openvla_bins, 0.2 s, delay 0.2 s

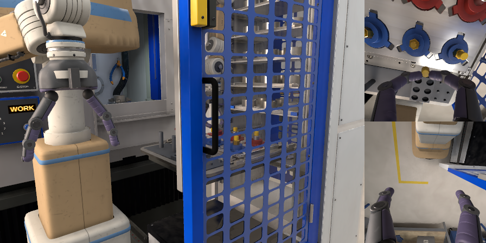R -190 42 485, 2 98 17, 81 -12 58, 126, tips 0 -74 146, 0 74 147. L 120 29 1065, 2 98 17, 78 9 -62, 11, tips 0 15 130, 0 -13 131. Base. Camera 304, -2 -98 -17

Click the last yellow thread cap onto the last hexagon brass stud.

128 128 128 128 128 128 255 128 128 128 128 128 128 131 129 139 128 132 128 0 128 128 128 128 128 128 128 128 128
